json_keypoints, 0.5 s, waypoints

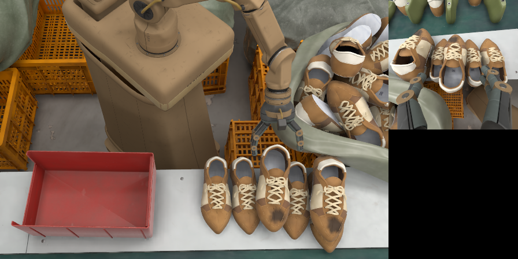R 476 -4 980, 47 -37 -80, -69 -72 -8, 96, tips 0 -56 122, 10 54 123, -10 54 123. Camera 600 -426 1879, -30 32 -90, 72 70 0
{"arm": {"points": [419.3, 40.3, 1075.6, 516.0, 37.0, 984.0, 435.8, -45.8, 975.3], "thumb": [0.0, -55.7, 122.4], "index": [9.7, 54.3, 123.5], "middle": [-9.7, 54.3, 123.5]}}

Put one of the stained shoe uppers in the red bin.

{"arm": {"points": [424.5, 66.4, 1047.6, 519.6, 47.1, 956.4, 430.4, -26.1, 951.9], "thumb": [0.0, -55.2, 121.9], "index": [9.7, 54.6, 123.4], "middle": [-9.7, 54.6, 123.4]}}
